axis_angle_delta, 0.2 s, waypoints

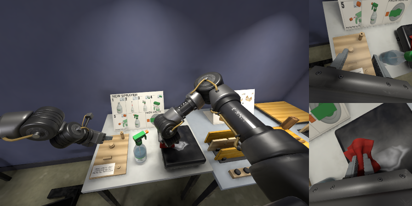R 507 -192 919, 48 -17 -86, -35 -94 -1, 16. L 538 168 1026, 51 -30 -81, -50 -87 0, 66. Base. Camera 135 -17 1502, 79 -19 -58, -23 -97 0

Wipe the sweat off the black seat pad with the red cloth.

right position: -1.4 -3.9 -0.3; rotation: -0.08 0.79 -0.61 0.8; gripper: 0.9
left position: 0.1 -0.2 0.1; rotation: 0.98 0.09 0.19 0.1
base: 0.0 0.0 0.0
